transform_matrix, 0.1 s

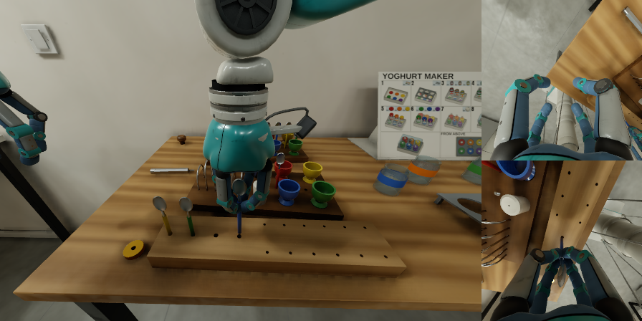R 347 2 111, 1 0 -100, -87 49 -1, 2, tips 0 -8 123, 8 0 124, 0 7 123, -7 0 124. L 364 314 180, 1 -1 -100, 99 -15 1, 49, tips 0 31 123, 31 0 123, 0 -31 123, -32 0 123. Base. Head 0 30. Camera 167 0 286, 87 0 -50, 0 -100 0
right matrix: -0.489 -0.872 0.008 0.347 -0.872 0.489 0.001 0.002 -0.005 -0.007 -1.000 0.111; gripper: 0.002; thumb: 0.000 -0.008 0.123; index: 0.008 0.000 0.124; middle: 0.000 0.007 0.123; ring: -0.007 0.000 0.124
left matrix: 0.152 0.988 0.008 0.364 0.988 -0.152 -0.014 0.314 -0.013 0.010 -1.000 0.180; gripper: 0.049; thumb: 0.000 0.031 0.123; index: 0.031 0.000 0.123; middle: 0.000 -0.031 0.123; ring: -0.032 0.000 0.123
base: 0.000 0.000 0.000
head: -0.002 0.525

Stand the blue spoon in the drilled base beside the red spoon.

right matrix: -0.493 -0.870 0.007 0.360 -0.870 0.493 0.000 -0.011 -0.004 -0.007 -1.000 0.137; gripper: 0.000; thumb: 0.000 0.002 0.117; index: -0.009 0.000 0.114; middle: 0.000 -0.007 0.114; ring: 0.009 0.000 0.114
left matrix: 0.152 0.988 0.009 0.364 0.988 -0.152 -0.014 0.314 -0.013 0.011 -1.000 0.180; gripper: 0.050; thumb: 0.000 0.031 0.122; middle: 0.000 -0.031 0.122
